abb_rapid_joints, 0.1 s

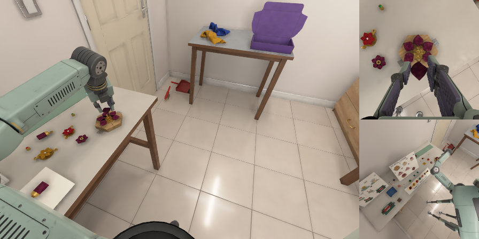R joints -53 100 84 97 98 83 -60, 833 53 129, 36 9 -93, 25 -97 1, 32. Torso joints 615. Base. Camera 231 -32 568, 66 -28 -70, -39 -92 0
MoveAbsJ [-53.0,100.3,84.0,96.9,97.5,83.2,-59.6], vmax, fine, tool0;
g_MoveTo 32.2;
Set_torso [615.0];
Set_base [0.0,0.0,0.0];

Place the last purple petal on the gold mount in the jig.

MoveAbsJ [-51.9,97.1,88.2,95.8,101.8,79.8,-60.3], vmax, fine, tool0;
g_MoveTo 29.6;
Set_base [-0.1,0.3,0.0];
